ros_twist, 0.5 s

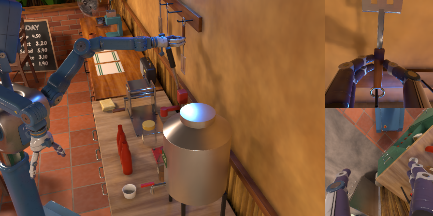R 547 -225 423, 0 0 -100, 0 100 0, 126, tips 0 -75 146, 12 74 147, -12 74 147. L 665 708 640, 68 73 -3, -73 68 0, 16, tips 0 16 144, 12 -16 146, -12 -16 146. Camera 1447 -841 1287, -43 73 -53, 87 50 -3

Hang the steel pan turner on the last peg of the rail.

right_twist: {linear: {x: 0.000, y: 0.000, z: 0.000}, angular: {x: 0.00, y: 0.00, z: 0.00}}
right_gripper: {position: 0.126}
right_thumb: {thumb_x: 0.000, thumb_y: 0.000, thumb_z: 0.000}
right_index: {index_x: 0.000, index_y: 0.000, index_z: 0.000}
right_middle: {middle_x: 0.000, middle_y: 0.000, middle_z: 0.000}
left_twist: {linear: {x: 0.006, y: 0.005, z: -0.015}, angular: {x: 0.00, y: 0.00, z: -0.05}}
left_gripper: {position: 0.001}
left_thumb: {thumb_x: 0.000, thumb_y: 0.000, thumb_z: 0.000}
left_index: {index_x: 0.000, index_y: 0.000, index_z: 0.000}
left_middle: {middle_x: 0.000, middle_y: 0.000, middle_z: 0.000}
